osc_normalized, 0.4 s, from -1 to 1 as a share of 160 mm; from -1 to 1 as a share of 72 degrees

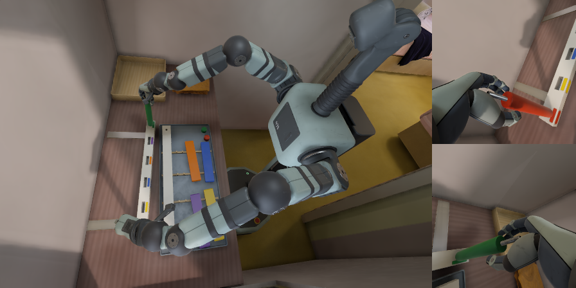R 646 -257 1006, 0 0 -100, 66 -75 0, 39, tips 13 13 104, 20 65 106, 5 64 105, -9 34 52. L 663 273 1005, 1 -1 -100, -90 43 -1, 38, tips 12 -14 104, 20 -66 105, 5 -64 105, -8 -34 52. Base. Camera 545 392 1727, -22 -49 -84, -98 11 19

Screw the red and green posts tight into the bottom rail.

[0.000, 0.001, -0.002, -0.001, -0.002, 0.605, 0.05, 0.000, 0.000, 0.000, 0.000, 0.000, 0.000, 0.007, 0.005, 0.000, 0.000, -0.003, 0.009, -0.004, 0.005, -0.002, -0.001, 0.002, 0.602, 0.06, 0.000, 0.000, 0.000, 0.000, 0.000, 0.000, 0.000, 0.000, 0.000, 0.000, 0.003, 0.009, 0.000, 0.000, 0.000]
